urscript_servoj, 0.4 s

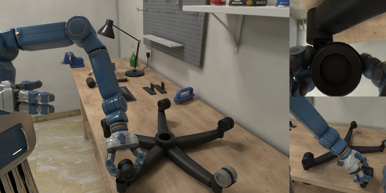R joints -4 29 -9 142 119 63 -88, 417 -1 1225, 53 83 -17, 84 -54 -5, 115, tips 0 -72 116, 15 70 117, -15 70 117. L joints 21 68 14 86 74 15 122, 618 88 968, 49 -58 -65, 79 61 4, 40, tips 0 31 115, 14 -33 117, -17 -31 117. Torso joints 356. Camera 883 -385 1447, -36 84 -40, 92 39 -1
servoj([-0.0776, 0.5115, -0.1492, 2.4861, 2.0712, 1.0997, -1.5431]) # right
rq_move(0) # right
set_thumb([0.000, -0.072, 0.116]) # right
set_index([0.015, 0.070, 0.117]) # right
set_middle([-0.015, 0.070, 0.117]) # right
servoj([0.3706, 1.1819, 0.2439, 1.4959, 1.2971, 0.2654, 2.1274]) # left
rq_move(165) # left
set_thumb([0.000, 0.031, 0.115]) # left
set_index([0.014, -0.033, 0.117]) # left
set_middle([-0.017, -0.031, 0.117]) # left
set_torso([0.356])

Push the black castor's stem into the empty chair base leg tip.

servoj([-0.0786, 0.5115, -0.1485, 2.4817, 2.0707, 1.0961, -1.5379]) # right
servoj([0.3645, 1.1838, 0.2285, 1.4941, 1.2920, 0.2689, 2.1478]) # left
rq_move(198) # left
set_thumb([0.000, 0.005, 0.100]) # left
set_index([0.015, -0.009, 0.107]) # left
set_middle([-0.015, -0.009, 0.107]) # left
